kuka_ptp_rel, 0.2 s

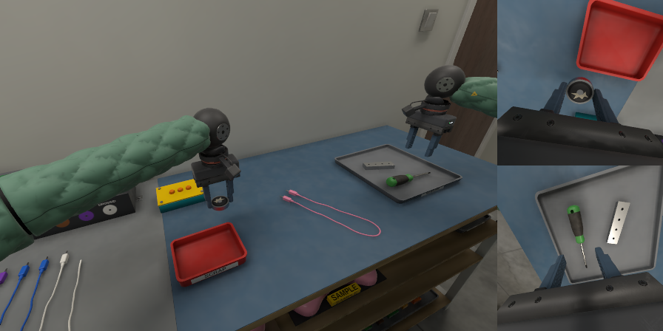R joints 129 91 -112 116 -83 105 -54, 552 -608 131, 0 0 -100, 98 -18 0, 56. L joints 100 32 -92 105 99 -91 -116, 732 30 92, 1 0 -100, 15 99 0, 49. Torso joints 455. Base. Camera 267 210 487, 74 -44 -51, -53 -85 -4

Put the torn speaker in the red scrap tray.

R: PTP_REL {A1 -0.03, A2 0.01, A3 -0.03, A4 -0.05, A5 -0.02, A6 -0.04, A7 -0.06}
L: PTP_REL {A1 0.61, A2 4.84, A3 -0.10, A4 6.07, A5 0.42, A6 0.04, A7 1.22}
L: GRIP(43.1)
